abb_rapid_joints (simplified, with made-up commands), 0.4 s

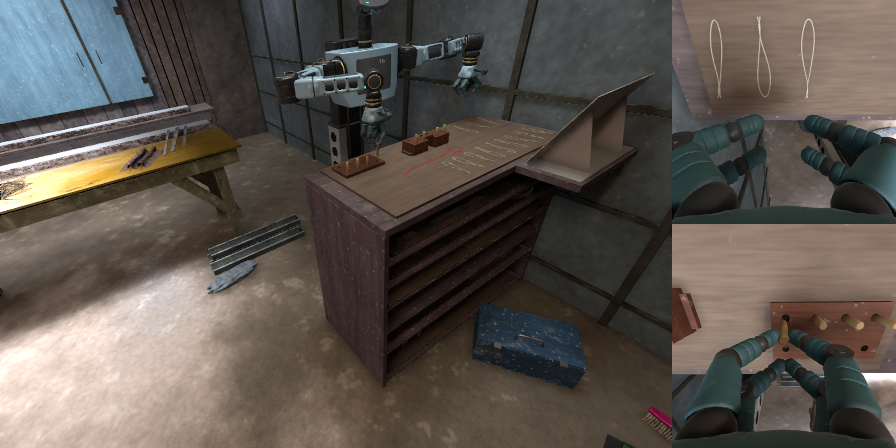R joints 90 66 -88 123 -89 92 -33, 400 -234 977, 0 0 -100, 1 -100 0, 5, tips 19 -11 131, 19 11 132, -19 7 130, -19 -4 131. L joints 86 93 -74 129 -82 99 -54, 343 358 1025, 0 0 -100, 0 -100 0, 34, tips 19 25 109, 19 -25 110, -19 -25 110, -19 25 110. Torso joints 697. Base. Camera 1301 -957 1403, -71 41 -57, 55 83 -8
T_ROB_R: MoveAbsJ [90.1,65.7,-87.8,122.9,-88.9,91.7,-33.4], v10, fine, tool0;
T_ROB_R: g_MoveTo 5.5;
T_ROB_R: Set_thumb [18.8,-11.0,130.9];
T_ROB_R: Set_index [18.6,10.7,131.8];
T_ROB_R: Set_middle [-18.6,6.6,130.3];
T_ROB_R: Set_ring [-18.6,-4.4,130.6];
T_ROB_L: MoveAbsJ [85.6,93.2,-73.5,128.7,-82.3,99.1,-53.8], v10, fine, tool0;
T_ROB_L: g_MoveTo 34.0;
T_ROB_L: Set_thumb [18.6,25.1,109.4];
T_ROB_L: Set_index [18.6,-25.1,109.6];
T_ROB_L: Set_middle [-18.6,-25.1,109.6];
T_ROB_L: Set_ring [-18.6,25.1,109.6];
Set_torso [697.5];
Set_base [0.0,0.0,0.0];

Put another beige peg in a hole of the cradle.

T_ROB_R: MoveAbsJ [96.0,50.4,-86.7,121.3,-82.7,94.7,-19.3], v200, fine, tool0;
T_ROB_R: g_MoveTo 0.0;
T_ROB_R: Set_thumb [18.8,1.1,126.1];
T_ROB_R: Set_index [18.6,-7.6,123.5];
T_ROB_R: Set_middle [-18.6,-7.6,123.3];
T_ROB_R: Set_ring [-18.6,10.8,122.9];
T_ROB_L: MoveAbsJ [85.8,93.1,-73.3,128.5,-82.0,99.5,-53.8], v10, fine, tool0;
T_ROB_L: g_MoveTo 34.3;
T_ROB_L: Set_thumb [18.6,25.0,109.5];
T_ROB_L: Set_index [18.6,-25.4,109.7];
T_ROB_L: Set_middle [-18.6,-25.4,109.7];
T_ROB_L: Set_ring [-18.6,25.4,109.7];
Set_torso [695.4];
Set_base [-0.2,0.0,0.0];
